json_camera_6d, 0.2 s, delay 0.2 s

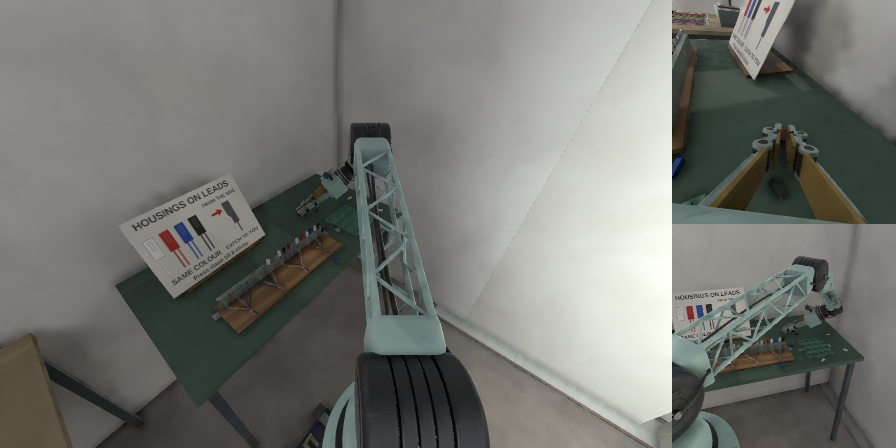R -165 -70 1312, -77 61 16, -34 -61 72, 10. Camera 820, 0 -76 -65
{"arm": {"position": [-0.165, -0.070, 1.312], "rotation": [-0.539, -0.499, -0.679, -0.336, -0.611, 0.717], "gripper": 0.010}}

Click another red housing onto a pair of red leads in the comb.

{"arm": {"position": [-0.165, -0.080, 1.301], "rotation": [-0.553, -0.503, -0.664, -0.331, -0.599, 0.729], "gripper": 0.000}}
